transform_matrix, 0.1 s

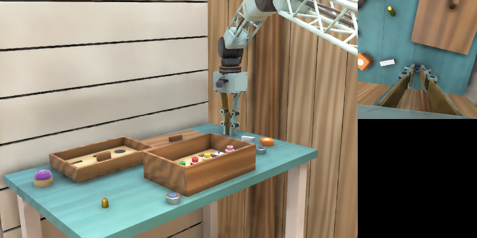R 244 -1042 26, 0 0 -100, 66 -75 0, 19. Base. Camera 442 604 484, 1 -97 -24, -100 0 -2
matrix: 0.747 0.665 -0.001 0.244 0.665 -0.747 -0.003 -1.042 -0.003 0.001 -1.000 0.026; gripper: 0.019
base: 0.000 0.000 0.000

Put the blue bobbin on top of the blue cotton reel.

matrix: 0.747 0.665 -0.001 0.246 0.665 -0.747 -0.004 -1.028 -0.004 0.003 -1.000 0.039; gripper: 0.016
